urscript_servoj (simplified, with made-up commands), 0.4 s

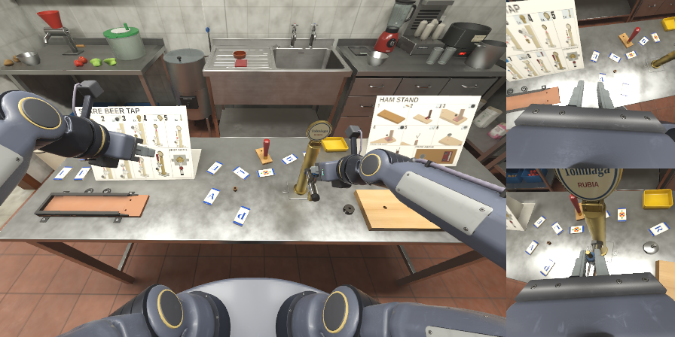R joints 24 -10 25 126 4 23 -20, 428 -197 220, 64 24 -73, 25 -96 -11, 15. L joints 30 -23 21 108 7 55 -31, 389 266 334, 60 -16 -78, -26 -96 0, 24. Torso joints 527. Base. Head 0 49. Camera 49 0 658, 66 0 -75, 0 -100 0
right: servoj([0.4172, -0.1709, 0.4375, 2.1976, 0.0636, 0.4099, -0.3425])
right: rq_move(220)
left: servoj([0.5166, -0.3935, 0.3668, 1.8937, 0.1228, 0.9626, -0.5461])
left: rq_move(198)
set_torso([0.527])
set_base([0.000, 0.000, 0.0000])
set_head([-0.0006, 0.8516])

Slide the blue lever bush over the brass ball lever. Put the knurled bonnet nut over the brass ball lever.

right: servoj([0.4151, -0.1614, 0.4251, 2.2081, 0.0702, 0.3915, -0.3605])
right: rq_move(231)
set_base([0.000, 0.000, 0.0003])
set_head([-0.0036, 0.8508])
